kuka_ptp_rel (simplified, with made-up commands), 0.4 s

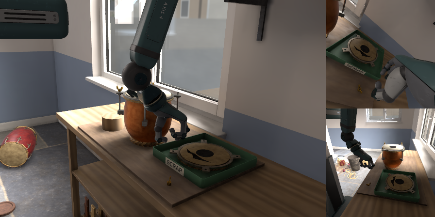R joints 13 72 126 -55 0, 425 -69 934, 0 0 -100, 97 -22 0, 13, tips 17 27 106, 18 67 108, 6 43 74. Torso joints 938. Camera -35 -671 1274, 55 78 -30, 82 -57 4

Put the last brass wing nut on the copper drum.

PTP_REL {A1 0.02, A2 10.89, A3 -9.90, A4 -0.89, A5 0.05}
